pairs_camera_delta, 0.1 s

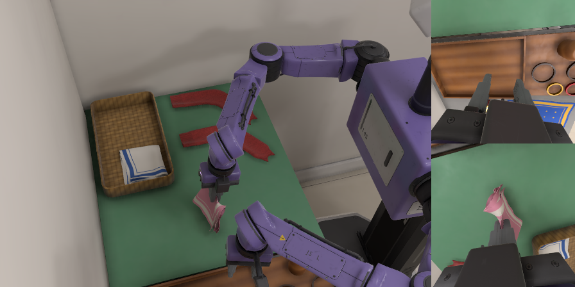R -2 137 1274, -12 64 76, -97 8 -22, 4. L 62 292 1107, -9 63 77, 100 6 7, 44. Base. Camera 1976, 1 -62 -78

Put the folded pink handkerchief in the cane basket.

R: position x=-41 y=-59 z=+3 rotation rx=+0.0 ry=-3.1 rz=-0.7 grip=-4 | L: position x=+0 y=+0 z=-1 | base forward=+0 left=+0 turn_left=+0.0
